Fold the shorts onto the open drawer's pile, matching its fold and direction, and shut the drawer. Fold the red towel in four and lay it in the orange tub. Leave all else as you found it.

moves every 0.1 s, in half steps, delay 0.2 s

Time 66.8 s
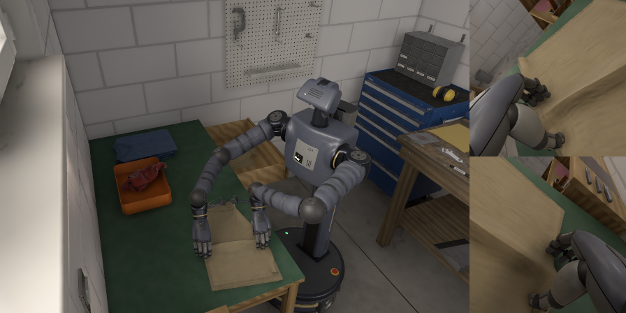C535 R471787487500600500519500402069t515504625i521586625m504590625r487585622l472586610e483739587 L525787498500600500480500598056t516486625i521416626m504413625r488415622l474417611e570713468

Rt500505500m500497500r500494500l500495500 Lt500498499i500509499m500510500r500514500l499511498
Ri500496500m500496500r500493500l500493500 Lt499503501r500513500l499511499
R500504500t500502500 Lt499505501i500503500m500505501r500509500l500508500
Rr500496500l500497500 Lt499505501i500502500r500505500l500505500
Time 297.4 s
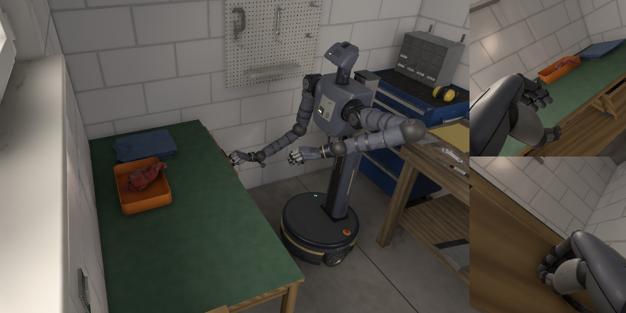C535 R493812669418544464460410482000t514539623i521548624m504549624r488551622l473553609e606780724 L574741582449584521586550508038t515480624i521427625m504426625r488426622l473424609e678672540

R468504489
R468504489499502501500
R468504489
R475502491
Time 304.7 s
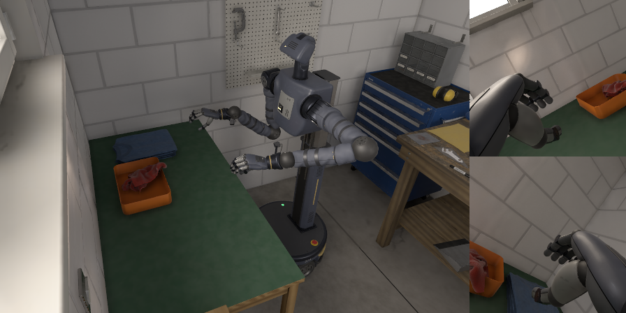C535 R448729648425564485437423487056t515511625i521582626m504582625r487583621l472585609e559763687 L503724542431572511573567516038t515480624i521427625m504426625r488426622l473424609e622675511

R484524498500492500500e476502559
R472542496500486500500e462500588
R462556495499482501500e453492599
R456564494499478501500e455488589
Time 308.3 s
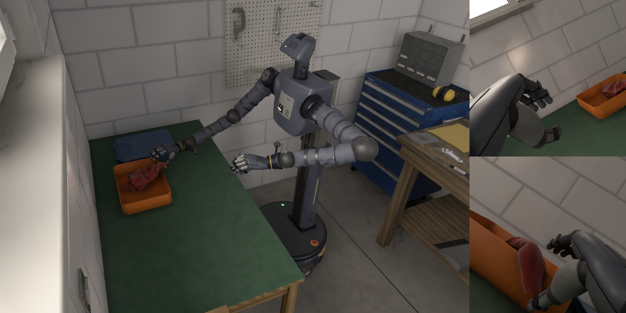C535 R397774621440559445457419461090t515495625i521599626m504599625r487600622l472599605e499743699 L503723542431572511573567516038t515480624i521427625m504426625r488426622l473424609e622675511

R503508497t500503500i500496500m500495500r500495500l501483505
R507512493
R507510490i500496500m500495500r500495500
R506502492t500503500i500496500m500495500r500495500l500494500
R503492494i500496500m500495500r500495500l500496500
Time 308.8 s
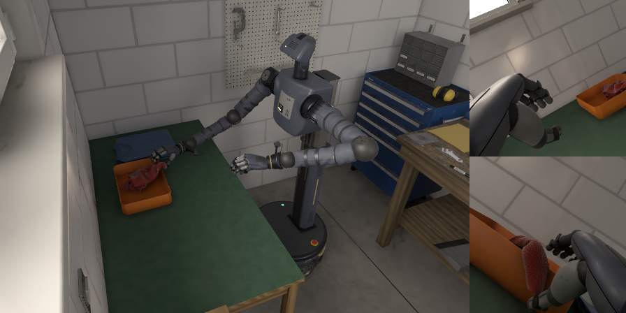C535 R398775621440559445457419461083t515497625i521595626m504595625r487595622l473585609e500744698 L503723542431572511573567516038t515480624i521427625m504426625r488426622l473424609e622675511

R503486497t500503500i500496500m500495500r500495500l500497500
R504480502i500496500m500495500r500495500l500495500
R507478504t500502500i500496500m500495500r500495500
R510476505t500502500i500496500m500495500r500495500l500496500
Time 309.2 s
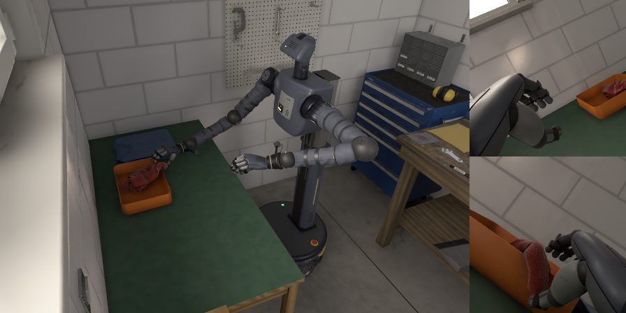C535 R399774619440559445457419461075t515500625i521591626m504589625r487590622l473580609e500744698 L503723542431572511573567516038t515480624i521427625m504426625r488426622l473424609e622675511

R511478506i500496500m500495500r500495500l500496500
R513480507t500502500i500496500m500495500r500495500l500495500
R511482506t500502500i500496500m500495500r500495500
R510486505i500496500m500495500r500495500l500495500
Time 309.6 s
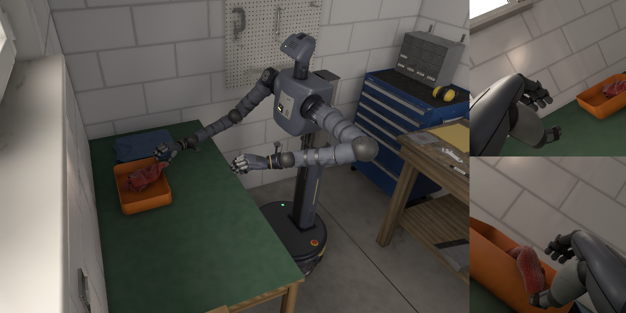C535 R401769621440559445456419461067t515503625i521586626m504583625r487584622l473574609e502745703 L503723542431572511573567516038t515480624i521427625m504426625r488426622l473424609e622675511

R507488504t500502500i500496500m500495500r500495500l500495500
R507492504i500495500m500495500r500495500l500495500
R506494503t500502500i500495500m500495500r500495500l500495500
R504500504t500502500i500495500m500495500r500495500l500495500
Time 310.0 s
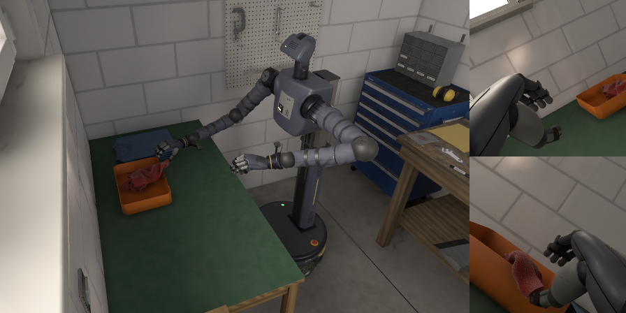C535 R403766622440559445456419461059t515505625i521581626m504577625r487577622l472568609e503745706 L503723542431572511573567516038t515480624i521427625m504426625r488426622l473424609e622675511

R503502503t500502500i500494500m500495500r500495500l500495500
R503506503t500503500i500494500m500495500r500495500l500495500
R503504503i500494500m500495500r500495500l500495500
R503506503t500504500i500494500m500495500r500495500l500494500
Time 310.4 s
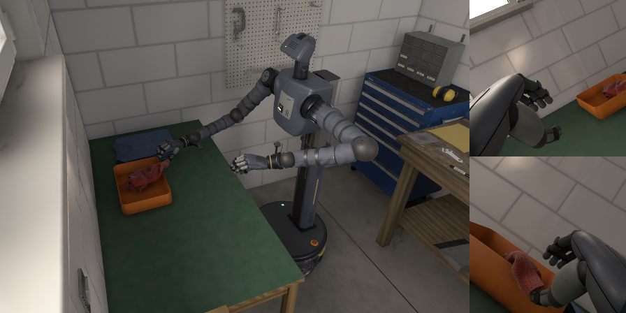C535 R404766622440559445456419461051t515507625i521574626m504571625r487571622l472562609e504746707 L503723542431572511573567516038t515480624i521427625m504426625r488426622l473424609e622675511

R503504503t500505500i500494500m500495500r500495500l500494500
R503506503t500506500i500494500m500495500r500495500l500494500
R503504503t500508500i500494500m500495500r500495500l500494500
R504506502t500509500i500494500m500495500r500495500l501495500
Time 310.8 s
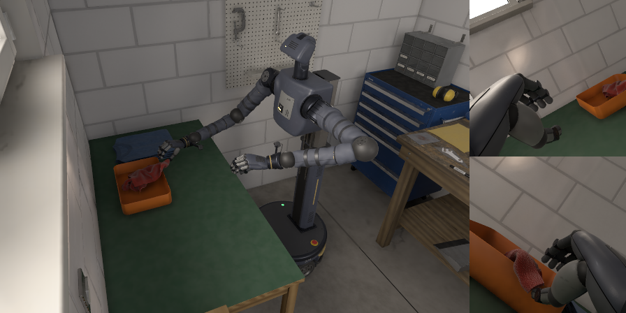C535 R405767623440559445457419461039t515512625i521567626m504565625r487565622l472555609e505746707 L503723542431572511573567516038t515480624i521427625m504426625r488426622l473424609e622675511

R504506502t500509500i500494500m500495500r500495500
R503506503t500509500i500493500m500495500r500495500
R503506503t500509500i500493500m500495500r500495500
R503506503t500509500i500493500m500495500r500495500
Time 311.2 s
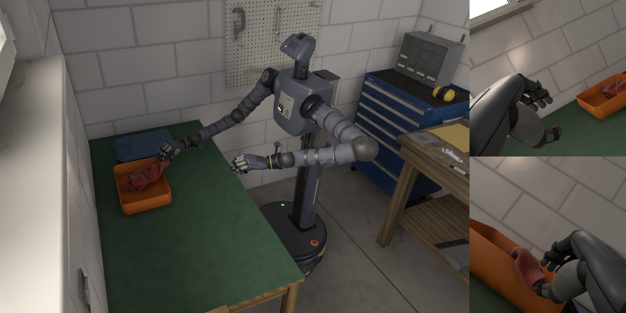C535 R405768623440559445457419461023t515522625i521559626m504559625r487559622l473549610e505747707 L503723542431572511573567516038t515480624i521427625m504426625r488426622l473424609e622675511

R504504502t500509499i500493499m500494500r500495500
R503504503t500509499i500493498m500494499r500494500
R503504503t500508499i500494498m500494499r500494500
Rt500506500m500495500r500495500
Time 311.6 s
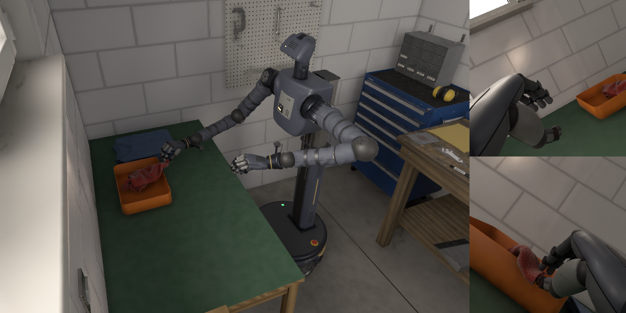C535 R406769624440559445456419461005t515532625i521551626m504552626r487553622l473549609e506747708 L503723542431572511573567516038t515480624i521427625m504426625r488426622l473424609e622675511

R501502501t500507500
Rt500508499
Rt500509499
Rt501515495i498492497m501497498
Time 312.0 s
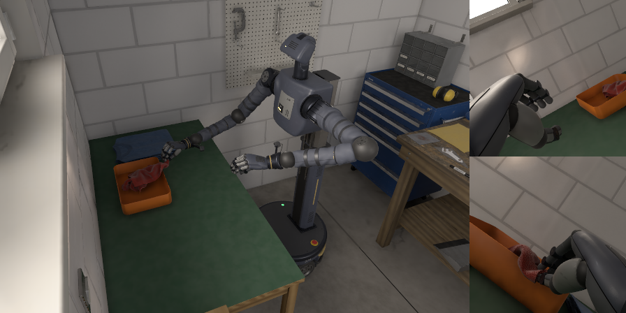C535 R406770624440559445457419461000t515536626i522551626m504546626r487547622l473549609e506747708 L503723542431572511573567516038t515480624i521427625m504426625r488426622l473424609e622675511

Rt503527489i498486494m501494496
Rt504536482i497479491m501492495
hold
Rt504532483
Rt505532483
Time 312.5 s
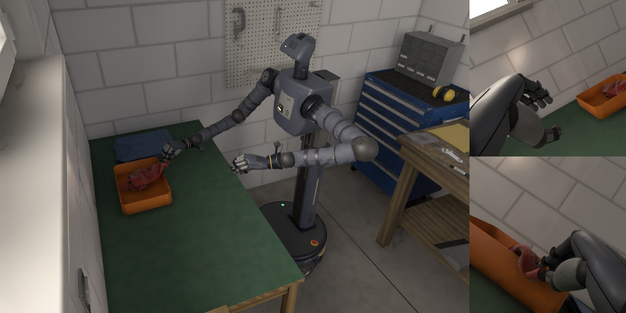C535 R406770624440559445456419461000t515541624i523552626m504545624r487547622l473549609e506747708 L503723542431572511573567516038t515480624i521427625m504426625r488426622l473424609e622675511

R499494499
R500488497
R497476494501500499500
R495468491503500497500
R493454487504500496500
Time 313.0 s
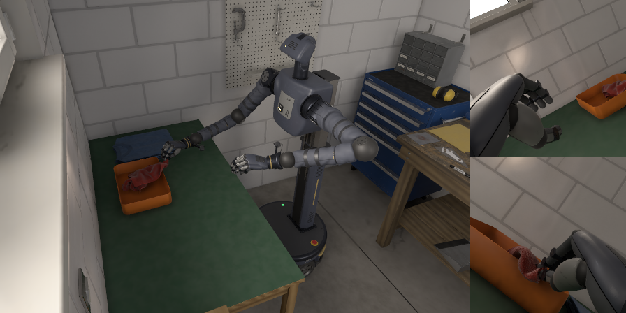C535 R406768624440559445456419461000t515541624i522552626m504544624r487547622l473549609e506747708 L503723542431572511573567516038t515480624i521427625m504426625r488426622l473424609e622675511

R493446487504500496500
R493434484504500496500
R493428484506500495500
R492424483
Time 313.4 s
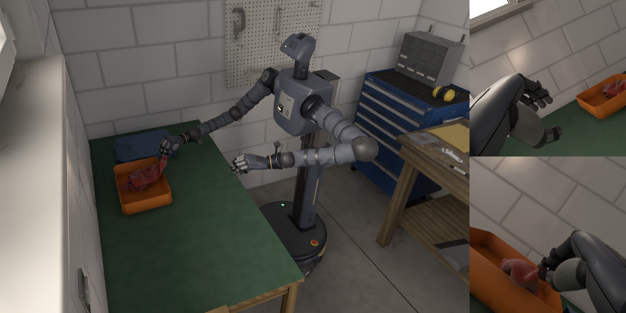C535 R405758621442562447454421458000t515541624i522552626m504544624r487547622l473549609e502744710 L503723542431572511573567516038t515480624i521427625m504426625r488426622l473424609e622675511

R492422483502498496500
R492422483502498496500e456448514
R491418484502500496500
R491418484502500496500
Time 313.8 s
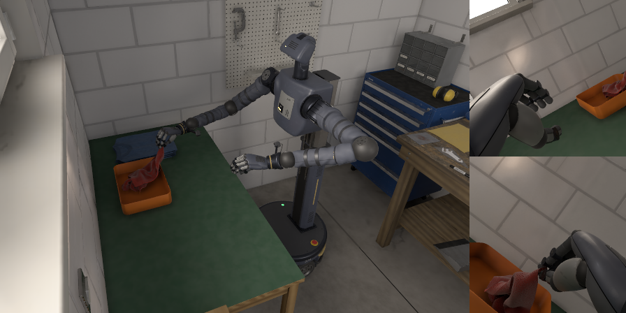C535 R403742617444565448452424456000t515541624i522552626m504544624r487547622l473549609e495736713 L503723542431572511573567516038t515480624i521427625m504426625r488426622l473424609e622675511

R492418483500500494500
R493418484502500496500
R496418484502500496500
R498416486502500496500
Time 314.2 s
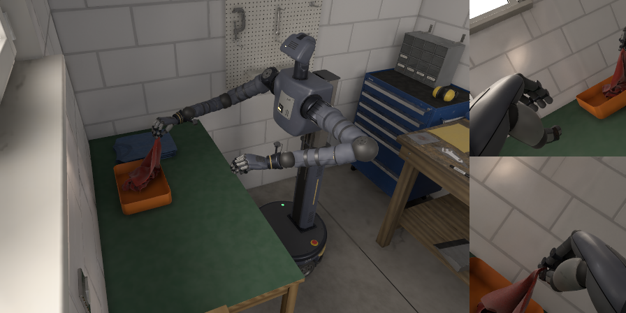C535 R401726614447568449449426456000t515541624i522552626m504544624r487547622l473549609e486725714 L503723542431572511573567516038t515480624i521427625m504426625r488426622l473424609e622675511

R499416487502500496500
R502416487502498496500
R505416487
R509418489497500497500e482452495
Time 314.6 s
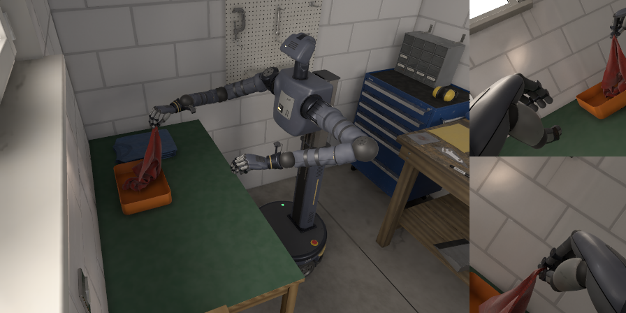C535 R401708611449570450447428455000t515541624i522552626m504544624r487547622l473549609e480714713 L503723542431572511573567516038t515480624i521427625m504426625r488426622l473424609e622675511

R513418490497500497500e483456491
R514418492497500497500e486460491
R517416492
R519418493499498499500
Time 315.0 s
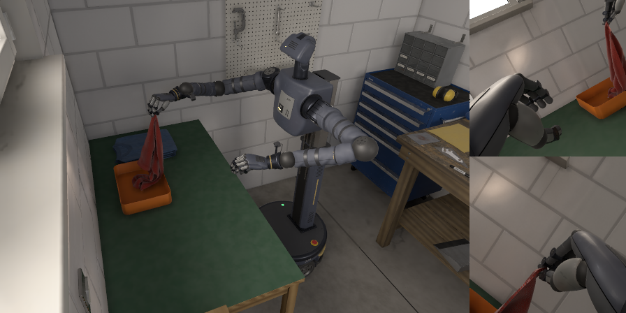C535 R403691609450570449446429455000t515541624i522552626m504544624r487547622l473549609e475704711 L503723542431572511573567516038t515480624i521427625m504426625r488426622l473424609e622675511

R521418494497498497500
R523422495
R523426498497500500500
R521436499497500500500
